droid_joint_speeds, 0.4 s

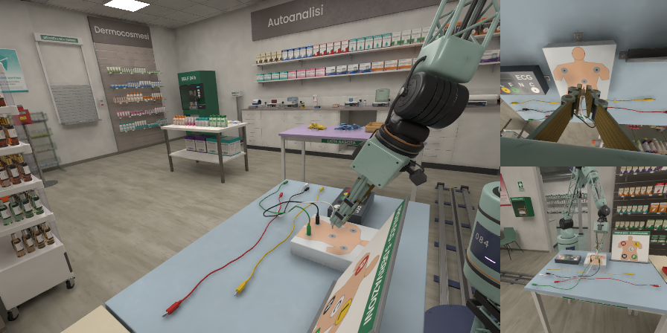R joints -25 27 129 -63 29 126, 658 133 110, 33 -32 -89, 69 72 0, 10. Torso joints 89. Camera 849 729 451, 7 -95 -30, -100 -5 -6

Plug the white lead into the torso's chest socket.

[0.08, 0.05, -0.04, 0.27, -0.12, -0.31, 1.00, 0.000]
